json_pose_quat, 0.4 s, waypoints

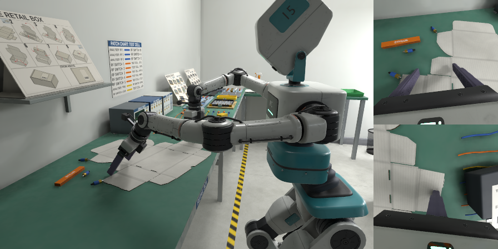R 467 -277 15, 0 0 -100, -44 -90 0, 0. L 738 75 26, 56 -26 -78, -26 -96 13, 110. Base. Camera 351 1033 461, 11 -96 -26, -99 -12 -1
{"right": {"position": [0.467, -0.277, 0.015], "rotation": [0.001, -0.974, 0.227, -0.002], "gripper": 0.000}, "left": {"position": [0.738, 0.075, 0.026], "rotation": [0.103, 0.939, -0.105, 0.312], "gripper": 0.110}, "base": [0.000, 0.000, 0.000]}

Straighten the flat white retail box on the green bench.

{"right": {"position": [0.467, -0.278, 0.010], "rotation": [0.001, -0.985, 0.175, 0.000]}, "left": {"position": [0.696, 0.104, 0.019], "rotation": [0.075, 0.964, -0.081, 0.241]}}
